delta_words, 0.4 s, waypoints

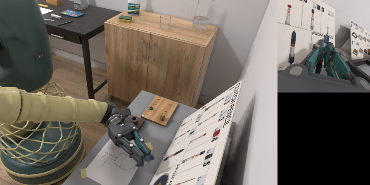R 35 548 395, 57 -4 -82, -82 0 -57, 12. Base. Camera 642, 3 62 79, 100 -4 0

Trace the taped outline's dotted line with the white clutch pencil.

R right 2 down 2 away 11 close 12 B500500500
